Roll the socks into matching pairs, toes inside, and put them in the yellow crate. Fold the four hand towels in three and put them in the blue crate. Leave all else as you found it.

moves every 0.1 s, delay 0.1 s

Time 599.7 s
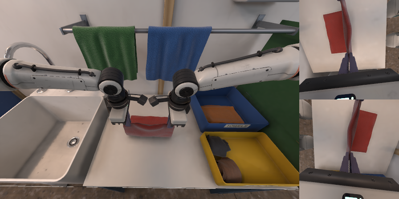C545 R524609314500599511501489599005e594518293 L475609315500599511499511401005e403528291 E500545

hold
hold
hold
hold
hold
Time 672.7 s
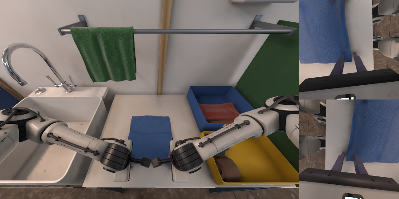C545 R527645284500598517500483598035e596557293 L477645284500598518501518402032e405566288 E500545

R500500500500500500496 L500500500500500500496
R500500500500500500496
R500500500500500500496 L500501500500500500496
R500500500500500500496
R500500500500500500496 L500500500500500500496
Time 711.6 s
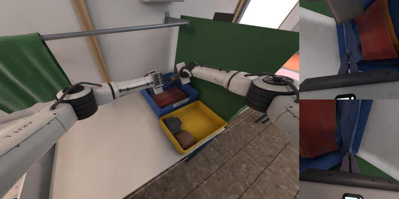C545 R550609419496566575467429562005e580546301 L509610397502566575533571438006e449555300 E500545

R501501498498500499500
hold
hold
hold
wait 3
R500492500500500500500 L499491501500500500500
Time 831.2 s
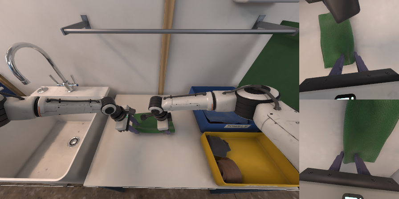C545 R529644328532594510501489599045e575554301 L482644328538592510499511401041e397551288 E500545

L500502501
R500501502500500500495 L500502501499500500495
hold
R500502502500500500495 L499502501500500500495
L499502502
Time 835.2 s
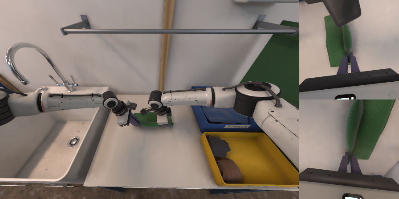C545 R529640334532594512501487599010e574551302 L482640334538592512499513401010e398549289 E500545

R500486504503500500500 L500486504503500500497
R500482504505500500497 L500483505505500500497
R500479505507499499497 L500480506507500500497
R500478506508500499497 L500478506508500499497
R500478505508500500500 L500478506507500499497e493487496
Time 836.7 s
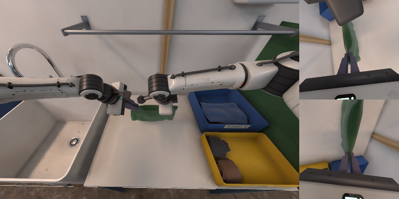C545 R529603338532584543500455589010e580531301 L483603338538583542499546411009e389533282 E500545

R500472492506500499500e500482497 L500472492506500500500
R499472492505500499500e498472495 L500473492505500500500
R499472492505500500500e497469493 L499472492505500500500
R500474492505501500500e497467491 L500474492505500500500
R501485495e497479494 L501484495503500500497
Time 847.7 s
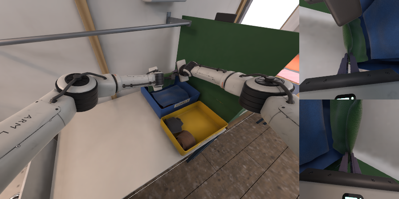C545 R548603426492556583473419552010e577548302 L507603405498554584526582448008e454546301 E500545

hold
hold
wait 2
R503503495499500499500 L503503495499500499500
R506506489497500498500e511491498 L506506489497500498500
R507507487496500498500e511491499 L507507486496500497500
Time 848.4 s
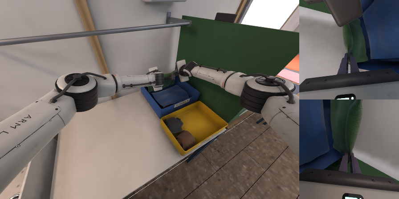C545 R549604425492557582473420553010e578547301 L508603404498555584527581448008e453546301 E500545

R507507486495500498500e512496498 L506508486495500497500
R506508486495499497500e512497497 L506508487495500498500
R507508487495499497500 L507507487495500498500
R507509486494500497500 L508509486495499497500
R508511485493500497500 L507512486494499496500
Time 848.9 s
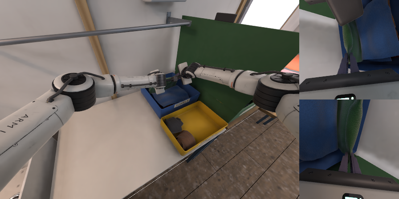C545 R552608418495564577469426559010e584544300 L512608396501562578530574440008e452546301 E500545

R507512485493500497500 L508513485493500496500
R508512485493500496500 L507512485492500497500
R507511485493500496500 L507512485492500497500
R507511485493500496500 L507511486493500496500
R507511487493500497500 L506510487494500496500
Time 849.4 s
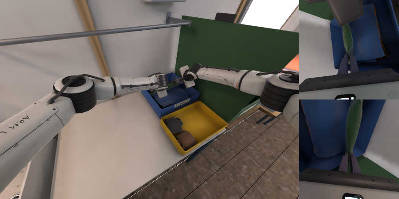C545 R557614410499573568464436568010e588543299 L516614388505572570535564432008e451548301 E500545

R506510489494500497500 L506510488494500497500
R506509489494500497500 L505509489494500497500
R506509489494500497500 L506509489494500497500e501500500
R506508489494500497500 L505509490494500497500
R505509489494501497500 L505508490494500497500
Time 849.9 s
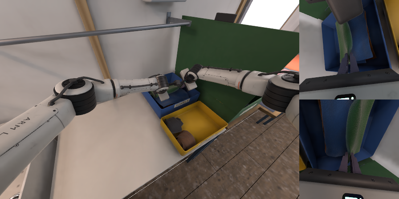C545 R560620403504580560461446575010e589543299 L519620382510578561539554425008e451550301 E500545

R505508490494501497500 L504508490494500497500
R504507491494500497500 L504507491495500498500
R504506492495500498500 L504507492495500498500
R504506493495500498500 L504506492495500497500
R502504495 L502503495497500498500
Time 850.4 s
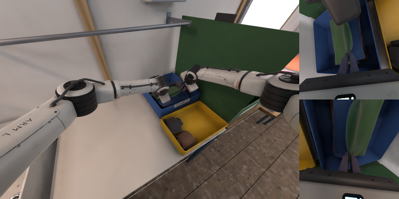C545 R563624398508586551459456580010e588544299 L522624377514583553541544420007e451551301 E500545

R500501498499500499500 L501501498
hold
hold
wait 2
L500500500
R500500500500500500526 L500500500499500500529
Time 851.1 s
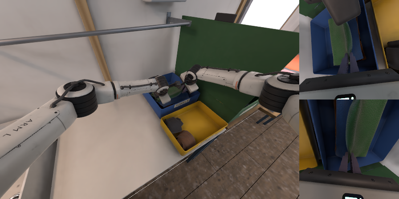C545 R563625397509587549458459581010e587544299 L523625375515584552542542419007e451552301 E500545

R501500498498500499500 L501500498498500499500
R502500496496500498500 L502500496497500498500
R502500496496500498500 L501500496496500498500
R502500496496500498500 L501500496495499498500
R503500496496500498500 L502500497496500498500
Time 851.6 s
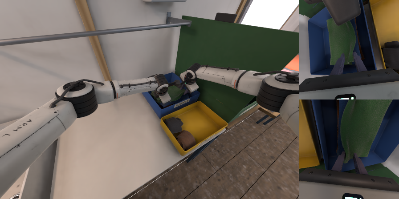C545 R564625396512589545457464583036e586544300 L523625374517586547543537417036e450552301 E500545

R502500496496500498500 L503500496496500498500
R502499496495500497500 L502500496495500498500
R502499495495500497500 L503500495495500497500
R502500495495500498500 L502500495495500497500
R502499496495500498500 L502499495495500498500
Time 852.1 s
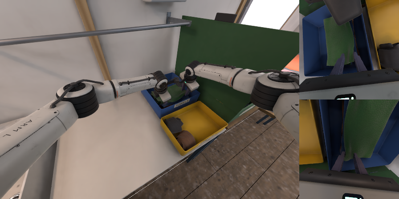C545 R566625393516592537456474586036e582544301 L525625372521589539544527415036e451553301 E500545

R502498496496500498500 L502498496496500498500
R502496496497500498500 L502496496497500498500
R502495496497500498500 L501495497497500499500
R501495496497500498500 L502494497497500499500
R499492496 L499492496
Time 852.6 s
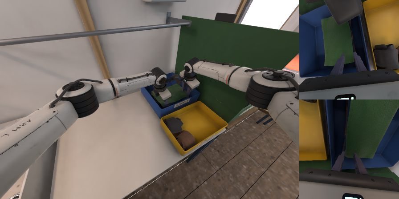C545 R566623391519593530455481587036e579543302 L526623369524591533545519413036e451552301 E500545

R497488495 L496489495
R496486494e506486500 L495486494
R495486495 L495486494
R493485494 L494484494501500500500
R493482492501500501500 L493482493
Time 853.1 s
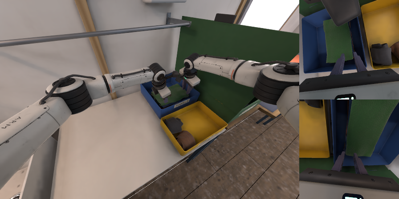C545 R564617388520593530454482587036e581538301 L523617366525591533545519413036e446550302 E500545

R493480492502500501500 L492480492502500501500
R493482493502500501500 L493482493e489486502
R495489496 L495490496501500501500
hold
L500500500
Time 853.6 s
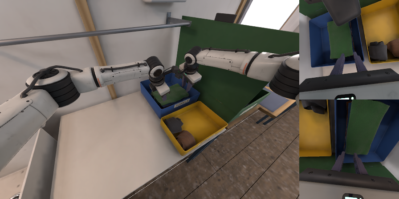C545 R561608385519593532455479587036e586532300 L520608363524590536545522414036e439543302 E500545

hold
R499499498500500501534 L499498499500500500534
R493491492501500502500 L491491493500500502500
R486483486502500503500 L482483486501499504500
R483479481502499503500e514481491 L479479482502499504500
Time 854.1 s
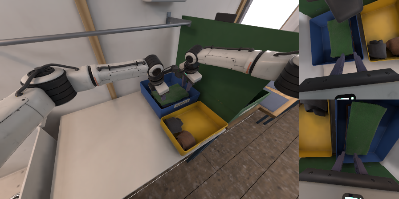C545 R560607383517593532455478587036e588531298 L518606362522591535545523414036e437542302 E500545

R483479481502499504500e513481491 L478480483502499504500
R484480482502500504500e512487492 L478480483502499505500
R483482481502500504500 L478481483501500505500
R478488476500502504500 L472488481500502505500
R473495472499504504500 L465495479499504505500
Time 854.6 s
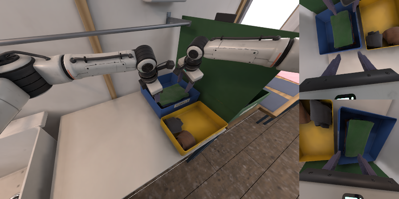C545 R549594371510592538457470585070e595522294 L505594351514591540543531415070e426534301 E500545

R470498470499505504500 L462499479498504505500
R470498470499505505500 L462499478498504506500e470493489
R471498470499504505500 L463499478498505506500e470492487
R471499470498504504500e492493502 L463499478498505506500
R470499470498505504500 L462499478498504506500
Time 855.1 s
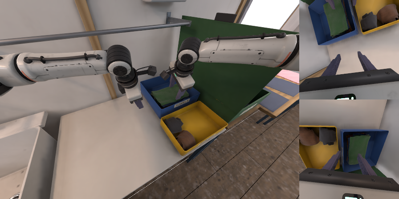C545 R533593355505593536467468589070e595519294 L484593339508592537532533411070e408531295 E500545

R470498470499505505500 L462498478498504506500
R471499470499505505500 L463499478498505506500
R471498470499505505500 L464499479499505506500
R471499470498505504500 L462499479499504506500
R471499470498504504500e484494504 L462498478498504506500
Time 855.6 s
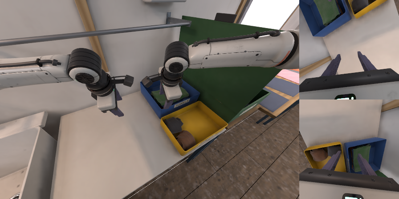C545 R517592338500594534479467592070e589517295 L464592326501594535521534408070e392530284 E500545

R470499470499504505500e482494504 L463498478498504506500
R473498472499504505500e483494503 L466499480499504505500
R484499483499503503500e489497502 L479499488499502504500
Re496500501
hold
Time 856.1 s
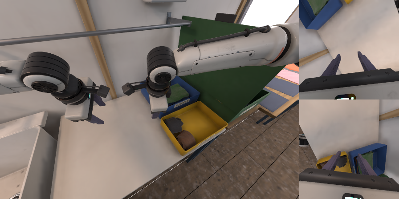C545 R504591325496594533488467594070e581514298 L448591317495594534512534407070e380530271 E500545

hold
hold
hold
R500500500
L500500500
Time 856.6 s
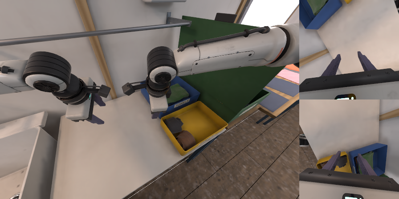C545 R504591325496595532488467594070e581514297 L448591317495594533512534407070e380529272 E500545

hold
hold
hold
hold
hold
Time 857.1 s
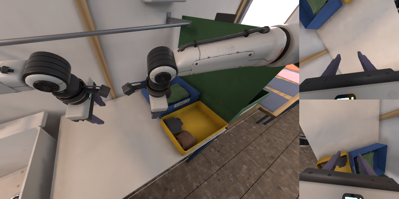C545 R504591325496595532488467594070e581514297 L448591317495594533512534407070e380529272 E500545

done
